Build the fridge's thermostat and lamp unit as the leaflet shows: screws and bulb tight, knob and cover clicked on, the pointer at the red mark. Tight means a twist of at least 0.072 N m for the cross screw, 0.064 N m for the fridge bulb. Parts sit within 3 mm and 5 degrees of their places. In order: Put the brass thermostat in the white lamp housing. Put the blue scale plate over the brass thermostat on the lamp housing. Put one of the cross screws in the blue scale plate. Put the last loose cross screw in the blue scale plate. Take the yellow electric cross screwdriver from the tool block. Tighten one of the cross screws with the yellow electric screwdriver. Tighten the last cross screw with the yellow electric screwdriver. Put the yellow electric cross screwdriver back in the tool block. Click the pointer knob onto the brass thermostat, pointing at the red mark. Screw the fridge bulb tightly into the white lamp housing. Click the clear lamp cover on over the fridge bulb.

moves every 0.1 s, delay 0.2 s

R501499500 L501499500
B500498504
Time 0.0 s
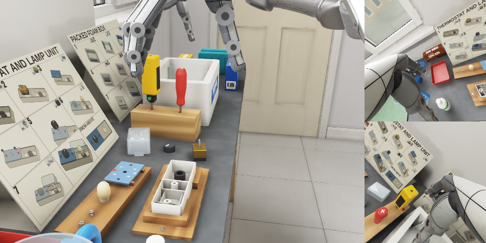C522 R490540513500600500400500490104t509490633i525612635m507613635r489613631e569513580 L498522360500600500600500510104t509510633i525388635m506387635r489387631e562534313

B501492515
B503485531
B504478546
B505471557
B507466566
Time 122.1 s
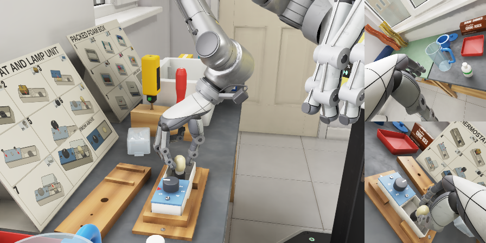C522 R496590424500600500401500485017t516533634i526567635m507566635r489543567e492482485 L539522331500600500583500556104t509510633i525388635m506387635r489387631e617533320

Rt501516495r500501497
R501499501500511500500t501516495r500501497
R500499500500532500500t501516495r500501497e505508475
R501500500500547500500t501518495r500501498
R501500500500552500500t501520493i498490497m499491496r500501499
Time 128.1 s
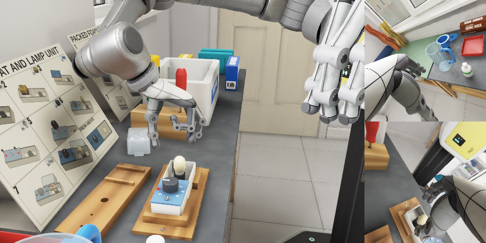C522 R491579431500600499589500546069t512509634i526594635m507594635r489544571e484502494 L539522331500600500583500556104t509510633i525388635m506387635r489387631e617534320

R491497518501467501500
R491497518501466501500
R491498518501466500500
R491498517501467500500
R491499518501467501500
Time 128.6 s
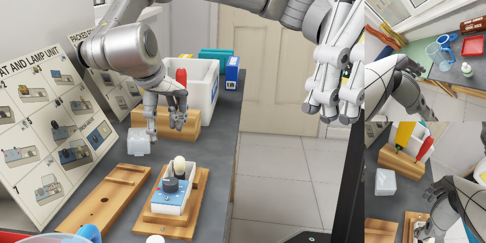C522 R486578439500600500547500588071t512507634i526595635m507595635r489544571e485497492 L539522331500600500583500556104t509510633i525388635m506387635r489387631e617533320

R491499518500467501500
R491499518500467501500
R490500519501467501500e502487511
R489501520501466501500e502487515
R489501520501466500500e502488519
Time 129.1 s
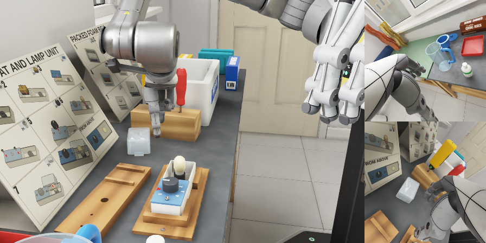C522 R481578448500600500490500599071t512507634i526595635m507595635r489544571e486491498 L539522331500600500583500556104t509510633i525388635m506387635r489387631e617534320

R489502521501467500500e502489522
R490502521500467501500
R490503521500467501500
R490504520500467501500
R489504520500468501500
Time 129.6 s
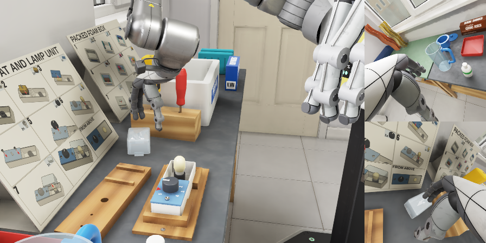C522 R475580459499600500435499576071t512507634i526595635m507595635r489544571e488485512 L539522331500600500583500556104t509510633i525388635m506387635r489387631e617534320

R489504521500468501500
R490504521500467500500
R490505520500467500500
R493507514500469501500e510501537
R497509508500473501500
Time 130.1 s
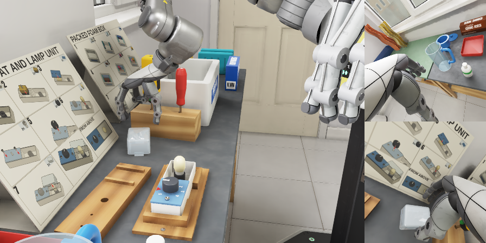C522 R470583469499600500403499526071t512507634i526595635m507595635r489544571e492484534 L538522331500600500583500556104t509510633i525388635m506387635r489387631e617534320

R500508503500479501500
R500507501500486500500
R501504501499493500500
hold
hold
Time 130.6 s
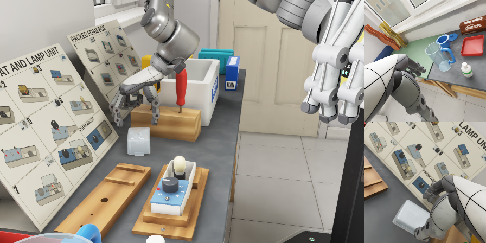C522 R468587471498600501400498492071t512507634i526595635m507595635r489544571e495485543 L538522331500600500583500556104t509510633i525388635m506387635r489387631e617534320

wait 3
R501499500
R502499499
hold
R501499500
hold
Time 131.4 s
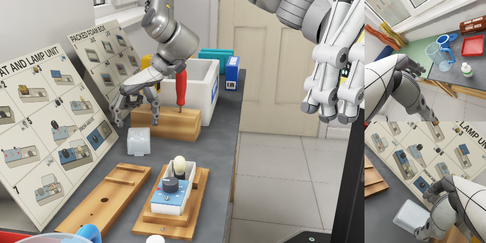C522 R469587470498600500400498492071t512507634i526595635m507595635r489544571e495485543 L538522331500600500583500556104t509510633i525388635m506387635r489387631e617534320

R501500501
R502505499
R502511498
R501516499
R501517500
R501515500500500500500
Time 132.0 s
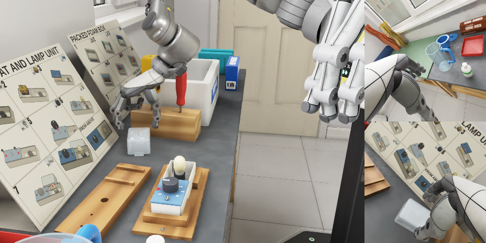C522 R469590470498600500400498492071t512507634i526595635m507595635r489544571e493488541 L538522331500600500583500556104t509510633i525388635m506387635r489387631e617534320

R501513500
R501507500
R501502501
R501499501500500500500
hold
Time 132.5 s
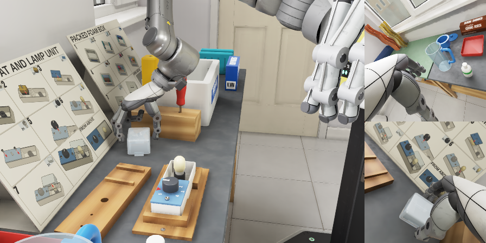C522 R469597470498600500400498492071t512507634i526595635m507595635r489544571e491491539 L538522331500600500583500556104t509510633i525388635m506387635r489387631e617534320

Rt500503500i500498500m500498500
Rt501506500i500494500m500495500
Rt501509500i500491500m500492500
Rt502510500i500490500m500490500
Rt501504500i500495500m500495500
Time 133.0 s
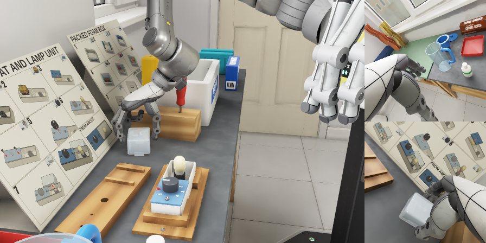C522 R469597470498600500400498492060t512513634i526589635m507590635r489544571e491491539 L538522331500600500583500556104t509510633i525388635m506387635r489387631e617534320

Rt500499500i500499500m499500500
Rt500511499i499496500m499496499r500500499
Rt502523497i499490499m500490498r500500497
Rt502530494i499486498m500486496
Rt502528494r500500497
Rt502529493i499483497m499484496r500500497
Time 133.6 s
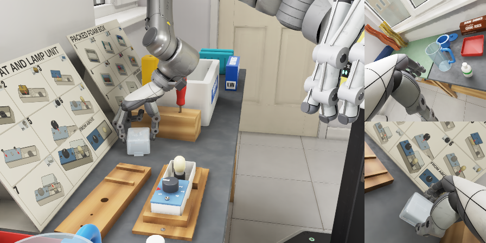C522 R469597470498600500400498492052t513517634i526586635m507586635r489544569e491491539 L538522331500600500583500556104t509510633i525388635m506387635r489387631e617534320

Rt502529493r500500497
Rt502529493r500500497
R501498500t502528494i498485498m500486497r500501497
R501491500t502527495i498486498r500501497
R502483498t502525495m500487497r500501497e504490500
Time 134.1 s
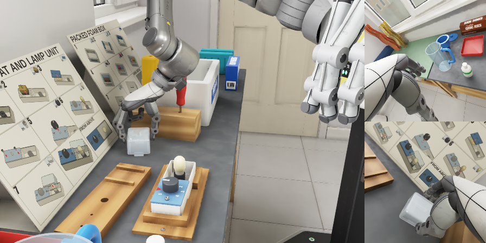C522 R469597470498600500400498492052t513517634i526585635m507585635r489544564e491491539 L538522331500600500583500556104t509510633i525388635m506387635r489387631e617534320

R506476491500501500500t501524495i499487498r500501498e503486493
R512474482500503500500t501523496m499488498
R518475470500505500500t501523496i499488498r500502499
R523479462501507500500t501522496
R525480457501507500500t501522496m500489497
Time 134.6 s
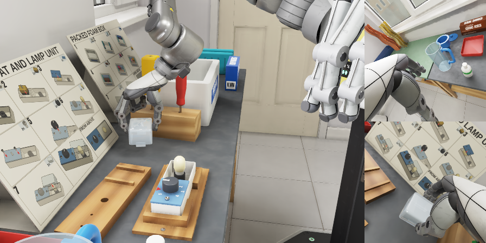C522 R473586463498600499400498496052t513516634i526585635m507585636r489546561e492484534 L538522331500600500583500556104t509510633i525388635m506387635r489387631e617534320

R526480457500507500500t501522496i499489499
R526479458500507500500t501523496e500489447
R526480458500507500500t501524496i499488499e503489446
R525481457500507500500t501524495m499488497e505492447
R525485457500506499500t501524495e507496448
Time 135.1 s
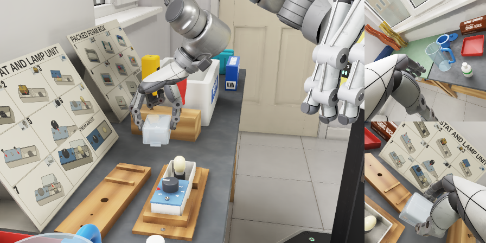C522 R486576441498600500400498510052t513516634i526585636m507585635r489547560e490479507 L538522331500600500583500556104t509510633i525388635m506387635r489387631e617534320

R523495461500505499500t501524496
R520506469500505500500t501524496i498488498
R512516483t501524496
R504522495499502500500t501523496
R500522501t501524495
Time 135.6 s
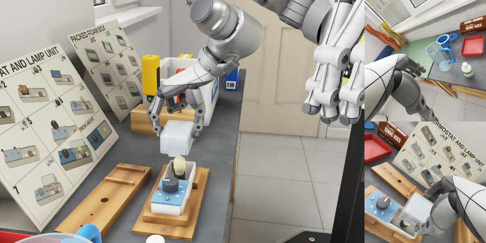C522 R496575423498600501402498519052t513516634i525585636m507585635r489547560e493480485 L539522330500600500583500556104t509510633i525388635m506387635r489387631e617533320

R500517502t501525495i499488498
R500509501t501525495
Rt501526495i499487498
Rt501526495m500488497
Rt501526495
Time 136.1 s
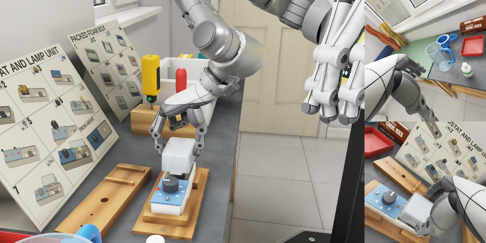C522 R496583423498600501402498520052t513516634i525585635m507585635r489547560e491485482 L539522331500600500583500556104t509510633i525388635m506387635r489387631e617534320

Rt501526495
Rt501526495
R500499502t501526495
Rt501525495
Rt501525495
Rt501526495
Rt501526495
Rt501526495
R501500501499500499500t501525495
R501501501496501496500t501525495
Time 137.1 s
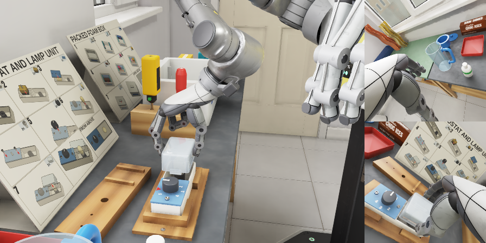C522 R495583423498600500402498520052t513516634i526585635m507585635r489547560e491485482 L539522331500600500583500556104t509510633i525388635m506387635r489387631e617534320

R500503501495502495500t501525495
R499504502496502496500t501526495
R500505502t501526495
R501504502t501526495
R501503501t501525495
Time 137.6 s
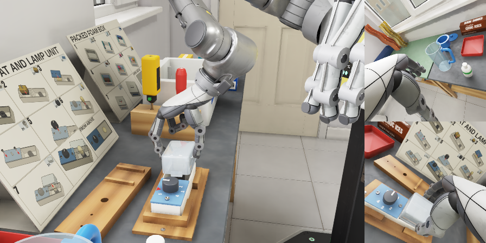C522 R496585423504600495403505522052t513516634i526585635m507585635r489547560e490487486 L538522331500600500583500556104t509510633i525388635m506387635r489387631e617534320

R500501501t501525495
R499500502t501525495
R498499504t501526495
R498499505t501526495
R499499503501499501500t501525495
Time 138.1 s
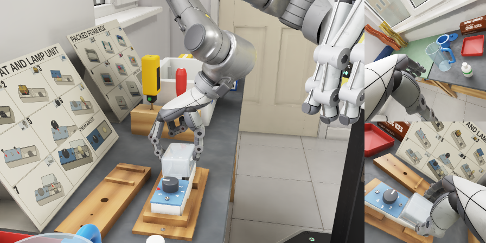C522 R495586423504600495403505522052t513516634i526584635m507585635r489547560e489488486 L539522331500600500583500556104t509510633i525388635m506387635r489387631e617534320

R500500501502499503500t501525495
R502501499504500504500t501525495
R503502499504501505500t501525495i499488498
R502504499t501526495
R501505500501500501500t501526495
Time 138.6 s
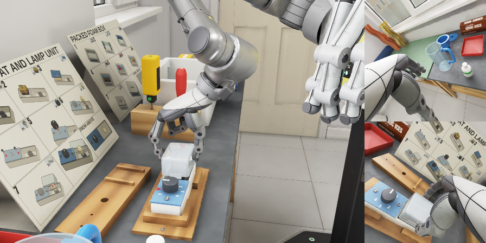C522 R495586423500600499402500522052t513516634i526584635m507585635r489547560e490488482 L539522331500600500583500556104t509510633i525388635m506387635r489387631e617534320

R501505501t501526495
R501505501t501525495
Rt501526495
Rt501526495
R501504501500500500500t501527494i498487498
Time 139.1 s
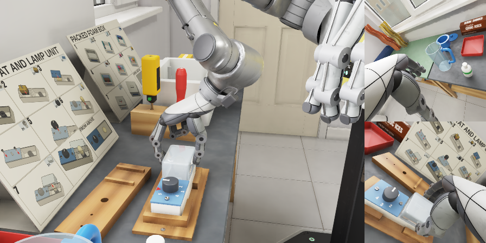C522 R496588423498600500402498522052t513516634i526584635m507585635r489547560e491489480 L539522331500600500583500556104t509510633i525388635m506387635r489387631e617534320

Rt501527494
Rt501527494m499487497
R500499501t501527495i499486498
Rt501527495
Rt501527495
Rt501528494
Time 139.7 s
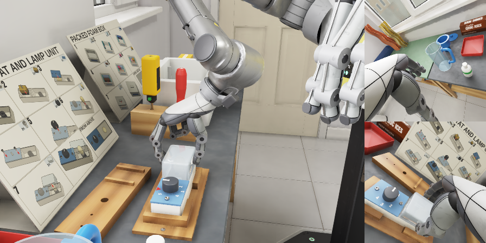C522 R496587423498600501402498521052t513516634i526584635m507585635r489547560e491489480 L539522331500600500583500556104t509510633i525388635m506387635r489387631e617534320

Rt501528494
Rt500514498i499493499m500494499
Rt500499500i500499500m500499500
Ri500501500m500501500
hold
Rt500501500i500501500m500501500
Rt500499500i500501500m500501500
Rt499496500i500505500m500505500
R500500501t499492500i500508500m500508500r500498505
Rt499494500i500506500m500506500
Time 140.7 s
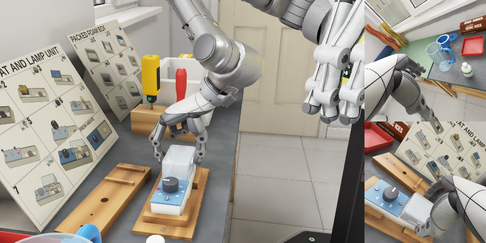C522 R496588423498600501402498522059t512512634i526588635m507588635r489547560e491489480 L539522331500600500583500556104t509510633i525388635m506387635r489387631e617534320

Rt500498500r500499506
Rr500499506
hold
R501497501r500499503
R501492502r500499502
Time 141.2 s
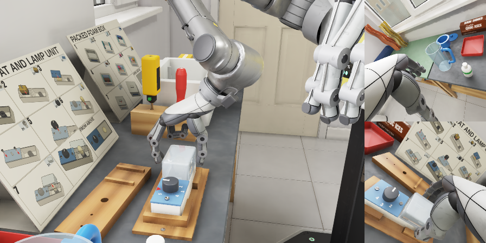C522 R496588423498600500402498522070t512508634i526594635m507594635r489544569e491489480 L539522331500600500583500556104t509510633i525388635m506387635r489387631e617534320

R501484502
R500476501
R500475501
R501479501
R501487501
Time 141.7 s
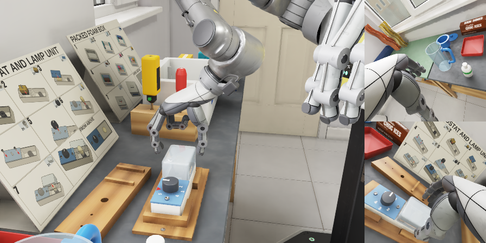C522 R496579423498600500402498522070t512508634i526594635m507594635r489543571e492484483 L539522331500600500583500556104t509510633i525388635m506387635r489387631e617534320

hold
R500499501
hold
hold
R503494508
R505488515
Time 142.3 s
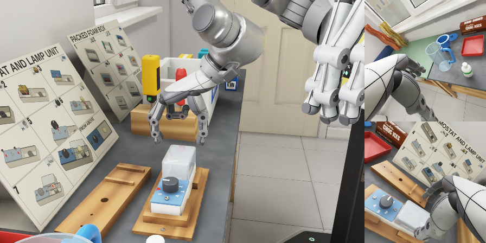C522 R496576423498600500402498522070t512508634i526594635m507594635r489543571e492482485 L539522331500600500583500556104t509510633i525388635m506387635r489387631e617534320

R506481524
R508477529
R509475531
R508476530
R506481524
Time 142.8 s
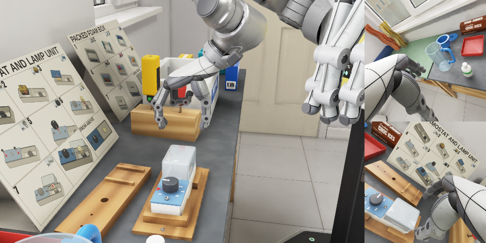C522 R499568433498600500402498521070t512508634i526594635m507594635r489543571e493475496 L539522331500600500583500556104t509510633i525388635m506387635r489387631e617534320

R505487517
R503493509
hold
hold
hold
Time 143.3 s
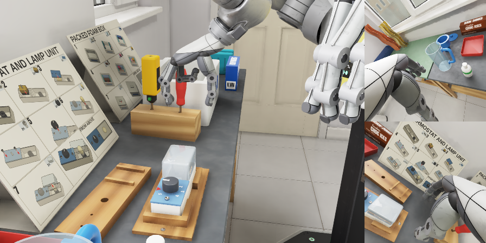C522 R501561442498600500402498522070t512508634i526594635m507594635r489543571e494471504 L539522331500600500583500556104t509510633i525388635m506387635r489387631e617534320

hold
hold
hold
hold
hold
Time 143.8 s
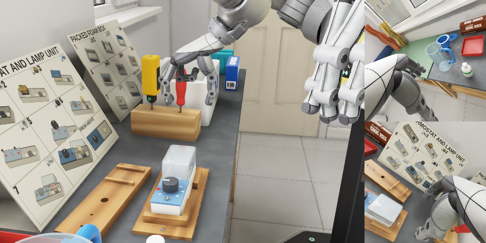C522 R501561442498600500402498522070t512508634i526594635m507594635r489543571e494471504 L539522331500600500583500556104t509510633i525388635m506387635r489387631e617534320

hold
hold
hold
hold
hold
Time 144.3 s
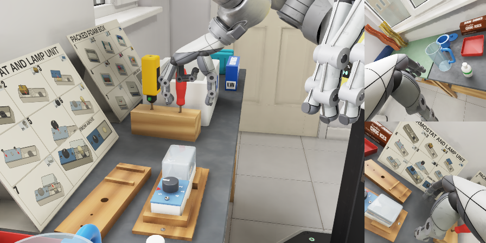C522 R501561442498600500402498522070t512508634i526594635m507594635r489543571e494471504 L539522331500600500583500556104t509510633i525388635m506387635r489387631e617534320

done
